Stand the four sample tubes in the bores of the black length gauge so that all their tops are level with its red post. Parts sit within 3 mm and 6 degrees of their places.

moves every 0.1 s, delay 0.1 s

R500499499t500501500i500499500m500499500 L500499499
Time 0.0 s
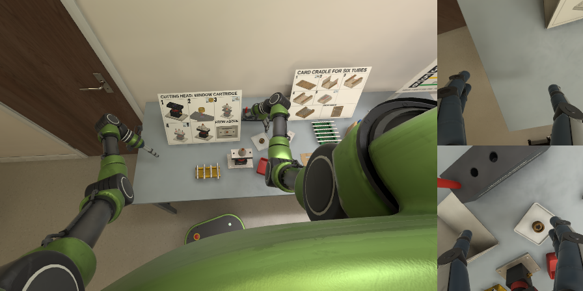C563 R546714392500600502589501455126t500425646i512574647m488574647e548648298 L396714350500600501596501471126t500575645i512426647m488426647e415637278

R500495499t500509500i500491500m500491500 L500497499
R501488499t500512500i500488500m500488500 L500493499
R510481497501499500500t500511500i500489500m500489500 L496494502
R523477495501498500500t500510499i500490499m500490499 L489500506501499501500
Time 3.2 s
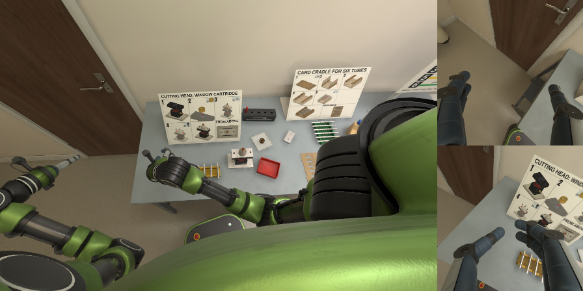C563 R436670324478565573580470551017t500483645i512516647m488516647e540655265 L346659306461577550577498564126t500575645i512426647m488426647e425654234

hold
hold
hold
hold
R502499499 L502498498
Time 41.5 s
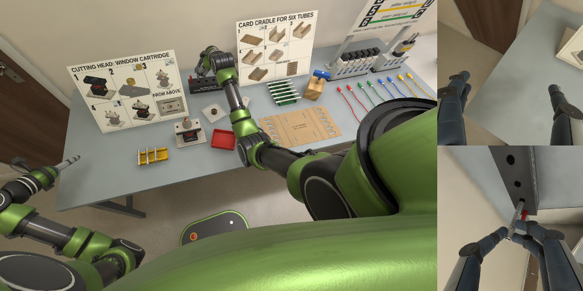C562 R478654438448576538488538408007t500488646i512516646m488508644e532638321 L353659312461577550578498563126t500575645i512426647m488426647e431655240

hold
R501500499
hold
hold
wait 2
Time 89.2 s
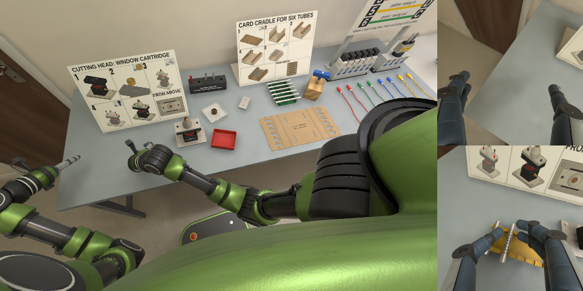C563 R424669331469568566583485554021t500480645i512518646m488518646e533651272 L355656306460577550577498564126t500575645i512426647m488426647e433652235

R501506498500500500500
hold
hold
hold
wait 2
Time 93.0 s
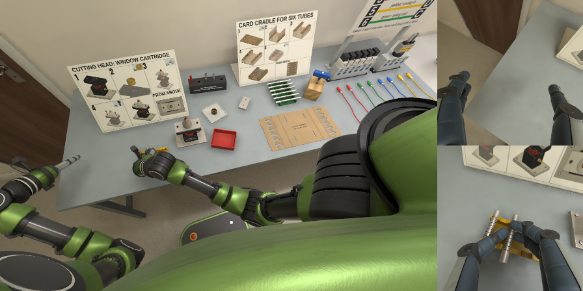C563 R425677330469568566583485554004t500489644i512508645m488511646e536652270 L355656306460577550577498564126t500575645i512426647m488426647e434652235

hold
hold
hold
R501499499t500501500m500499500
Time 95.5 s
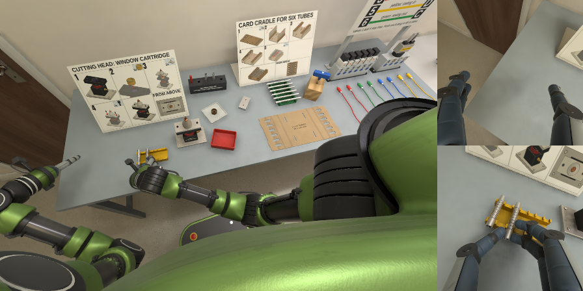C563 R427678321478565572580470551009t500484647i512516647m488505643e536652268 L355656306460577550577498564126t500575645i512426647m488426647e433652235

Rt500514496
Rt500516494
Rt500517491
hold
hold
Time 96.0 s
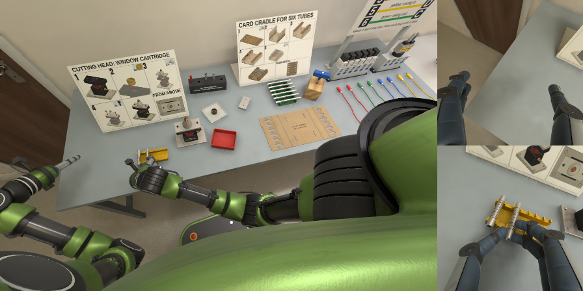C563 R427678321478565572580470551007t500488646i512516647m488507643e536652268 L355656306460577550577498564126t500575645i512426647m488426647e434652235

hold
hold
Rt500499500m500486493
Rm500495498
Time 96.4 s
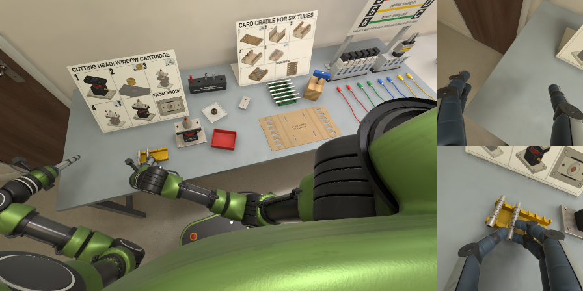C563 R427678321478565572580470551007t500488645i512516647m488508644e536652268 L355656306460577550577498564126t500575645i512426647m488426647e433652235

Rm500501500
Rt500501499i500502500m500504501
Rt500500499i500504500m500505501
Rt500498499m500504500
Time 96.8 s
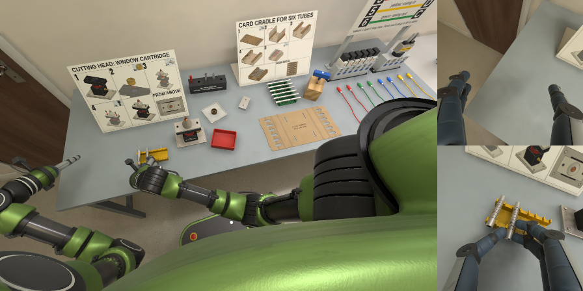C563 R427678321478565572580470551011t500485645i512517647m488510644e536652268 L355656306460577550577498564126t500575645i512426647m488426647e433652235

Ri500501500m500503500
Rt500497500
Rm500503502
Rt500498501m500504502
Rm500504502
Rm500503501
Rt500499500m500502501
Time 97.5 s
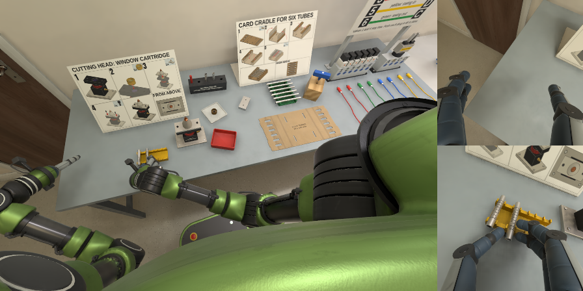C563 R427678321478565572580470551019t500481646i512519646m488516646e536652268 L355656306460577550577498564126t500575645i512426647m488426647e433652235

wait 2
Rt500507500m500491500
Rm500484494
Rm500484494
Rm500485493
Rt500504499m500485492
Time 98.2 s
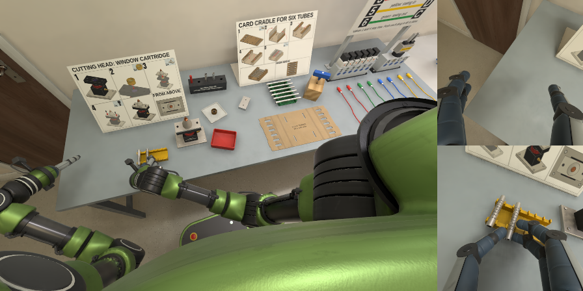C563 R427678321478565572580470551011t500485646i512519646m488508644e536652268 L355656306460577550577498564126t500575645i512426647m488426647e433652235

Rt500507498m500485492
Rt500510497
Rt500513495m500485492
Rt500515494
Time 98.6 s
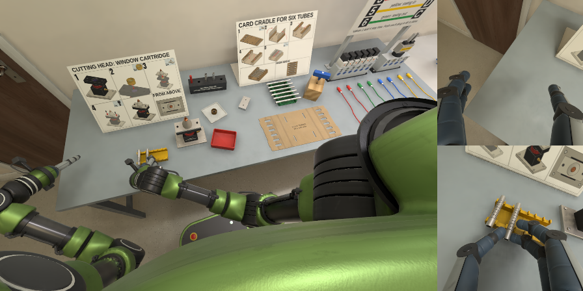C563 R427678321478565572580470551010t500485647i512519646m488505643e536652268 L355656306460577550577498564126t500575645i512426647m488426647e433652235

Rt500517493
hold
hold
R502493500
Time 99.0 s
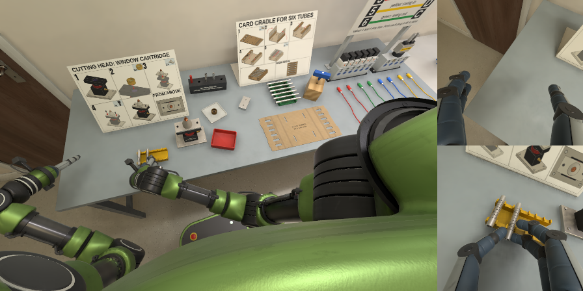C563 R427678321478565572580470551009t500487646i512519646m488506643e536652268 L355656306460577550577498564126t500575645i512426647m488426647e434652235

R502486500
R501475502
R500466506501499500500
R498457519505493496500
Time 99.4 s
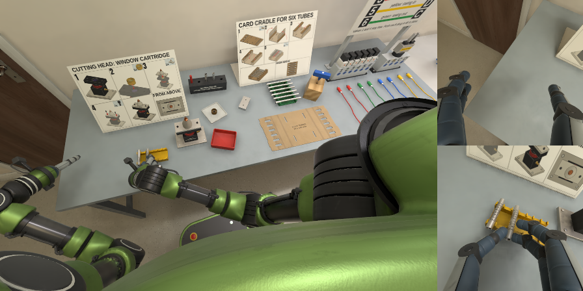C563 R427674321478565572580470551009t500487646i512519646m488507644e535652269 L355656306460577550577498564126t500575645i512426647m488426647e433652235

R496453533509486490500
R495457542514478484500
R496465546517473480500
R499472545520471477500
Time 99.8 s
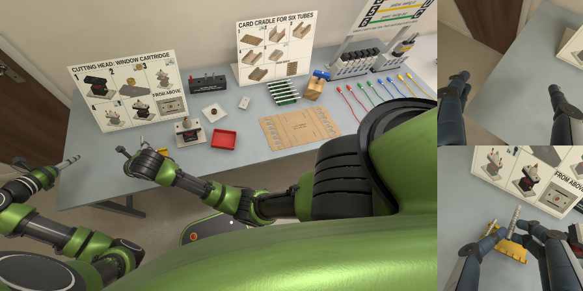C563 R426660331474561575570459558008t500487646i512519646m488507644e528650273 L355656306460577550577498564126t500575645i512426647m488426647e433652235

R503475545521470476500
R507477544521471475500
R511478545521471475500
R516479545522472474500
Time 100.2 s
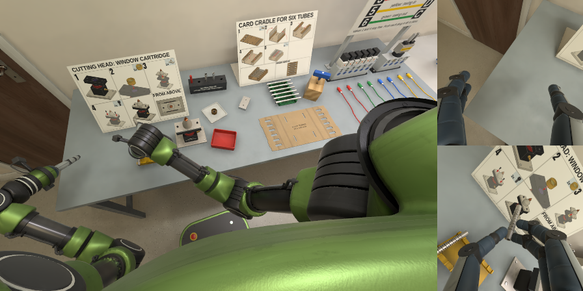C563 R426651346463552577533430563008t500487646i512519646m488507644e522647279 L355656306460577550577498564126t500575645i512426647m488426647e434652235

R520479545522473474500
R526480543523474473500
R531481541523474473500
R536483539523474472500
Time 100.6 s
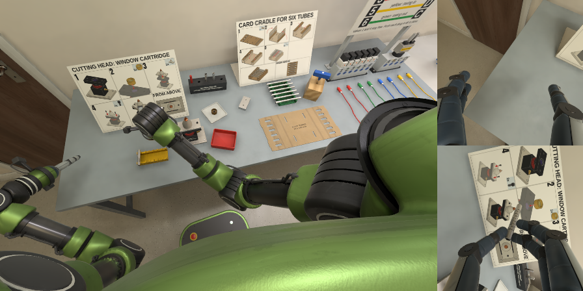C563 R431644361453545576491412547008t500487646i512519646m488507644e520645285 L355656306460577550577498564126t500575645i512426647m488426647e434652235

R539484538523475472500
R541485536523475472500
R543485535523476471500
R545486534523476471500
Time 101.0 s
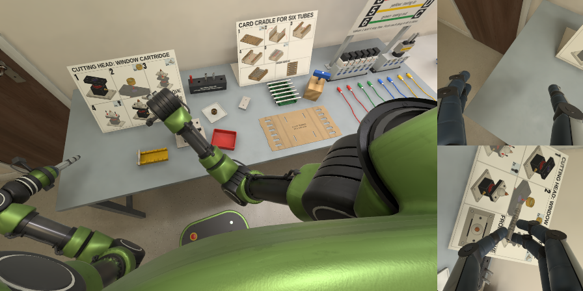C563 R443639374444542572453413514008t500487646i512519646m488507644e522645289 L355656306460577550577498564126t500575645i512426647m488426647e434652235

R547487533523476471500
R548489533523476471500
R548489533522476471500
R548490533522475470500
